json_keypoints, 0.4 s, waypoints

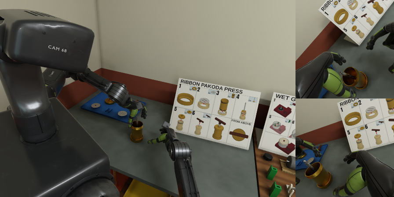R 482 93 80, -13 81 -58, 99 16 0, 82, tips 16 -2 125, 23 95 125, 6 96 125, -10 40 66, -22 39 60. L 453 207 121, 3 2 -100, -99 -15 -3, 84, tips 15 3 125, 24 -96 125, 6 -96 125, -10 -40 66, -21 -39 59. Base. Camera -16 -346 669, 60 62 -50, 74 -67 5
{"right": {"points": [498.2, -3.7, 149.5, 431.8, 84.7, 80.2, 532.8, 101.5, 80.5], "thumb": [15.5, -1.9, 124.7], "index": [23.4, 95.4, 125.0], "middle": [6.4, 95.6, 125.2], "ring": [-9.9, 40.4, 66.0], "little": [-21.5, 38.9, 59.7]}, "left": {"points": [449.3, 203.7, 241.2, 401.5, 198.5, 119.6, 504.2, 214.6, 123.1], "thumb": [14.9, 2.8, 124.7], "index": [23.7, -96.0, 125.3], "middle": [6.0, -96.2, 125.2], "ring": [-9.6, -40.2, 65.6], "little": [-21.3, -39.0, 59.4]}, "base": [0.0, 0.0, 0.000]}

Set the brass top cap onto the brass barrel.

{"right": {"points": [498.1, -4.0, 149.6, 431.7, 84.4, 80.3, 532.7, 101.2, 80.6], "thumb": [15.7, -2.4, 124.7], "index": [23.7, 96.2, 125.1], "middle": [6.6, 95.8, 125.2], "ring": [-10.0, 40.2, 65.4], "little": [-21.3, 38.8, 59.8]}, "left": {"points": [458.6, 238.4, 287.7, 411.6, 227.6, 166.2, 511.6, 255.7, 169.4], "thumb": [15.0, 3.2, 124.7], "index": [24.2, -96.8, 125.2], "middle": [6.0, -96.4, 125.2], "ring": [-9.6, -40.1, 65.6], "little": [-21.0, -39.3, 58.7]}, "base": [-0.2, -0.1, 0.000]}
